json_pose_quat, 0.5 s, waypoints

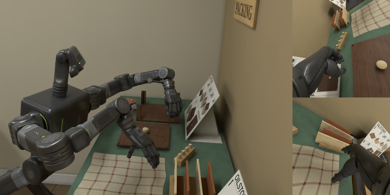R 507 -62 137, -1 0 -100, 100 0 -1, 96, tips 15 -12 123, 21 106 124, 4 106 125, -13 107 122, -28 104 102. L 422 436 133, 0 0 -100, -71 71 0, 20, tips 15 -29 124, 21 -64 126, 4 -64 125, -12 -65 122, -28 -67 109. Base. Camera 982 -1071 766, -40 86 -32, 90 43 3
{"right": {"position": [0.507, -0.062, 0.137], "rotation": [0.002, -0.708, -0.707, 0.003], "gripper": 0.096, "thumb": [0.015, -0.012, 0.123], "index": [0.021, 0.106, 0.124], "middle": [0.004, 0.106, 0.125], "ring": [-0.013, 0.107, 0.122], "little": [-0.028, 0.104, 0.102]}, "left": {"position": [0.422, 0.436, 0.133], "rotation": [0.002, 0.381, -0.924, 0.000], "gripper": 0.020, "thumb": [0.015, -0.029, 0.124], "index": [0.021, -0.064, 0.126], "middle": [0.004, -0.064, 0.125], "ring": [-0.012, -0.065, 0.122], "little": [-0.028, -0.067, 0.109]}, "base": [0.000, 0.000, 0.000]}

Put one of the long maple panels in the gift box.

{"right": {"position": [0.500, -0.060, 0.141], "rotation": [-0.001, -0.707, -0.707, 0.000]}, "left": {"position": [0.414, 0.437, 0.136], "rotation": [-0.001, 0.382, -0.924, 0.001], "thumb": [0.015, -0.030, 0.124], "middle": [0.004, -0.065, 0.126]}, "base": [0.026, -0.004, -0.036]}
